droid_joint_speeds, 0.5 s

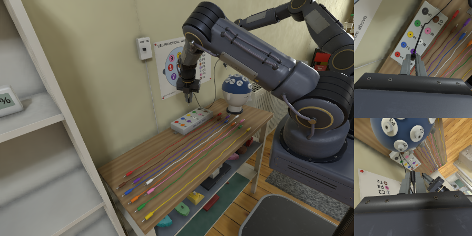R joints 17 48 13 55 8 83 -64, 597 -215 303, -5 62 -78, -82 42 39, 11. L joints 5 55 23 78 -42 44 -28, 618 89 181, 24 -20 -95, -86 -50 -11, 10. Torso joints 555. Base. Camera -1 703 577, 66 -56 -50, -68 -73 -9

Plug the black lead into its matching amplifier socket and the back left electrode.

[0.50, 0.22, 0.20, -0.24, 0.44, 0.19, -0.16, 1.00, -0.09, 0.37, 0.07, -0.27, 0.09, -0.47, 0.17, 1.00, 0.000, 0.000, 0.000, 0.000]
